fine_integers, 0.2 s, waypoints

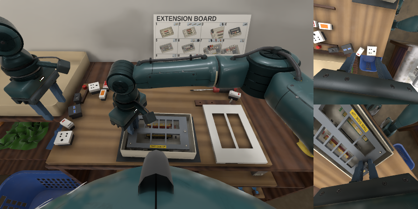R 382 76 76, -1 0 -100, -86 51 1, 15. L 397 297 164, -1 0 -100, -99 11 0, 58. Base. Head 0 49. Camera 107 0 505, 66 0 -75, 0 -100 0
38190,7646,7611,15500,-27285,-77,1517,39750,29670,16400,20957,-23308,1,5819,0,0,0,-38,8510

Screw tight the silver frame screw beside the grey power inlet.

38189,7645,7611,12061,-28977,-84,0,39745,29673,16393,20957,-23307,1,5819,-2,-3,-5,-55,8507
